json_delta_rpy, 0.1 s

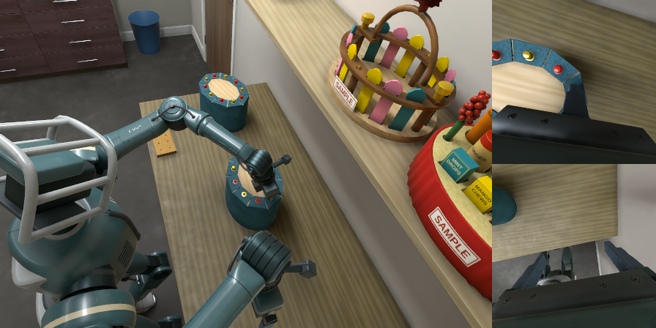R 384 -288 413, 0 0 -100, 0 -100 0, 110. L 600 51 189, 34 0 -94, 0 -100 0, 0. Base. Camera 263 -437 1080, 26 56 -79, 94 -33 7

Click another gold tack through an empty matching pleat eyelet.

{}
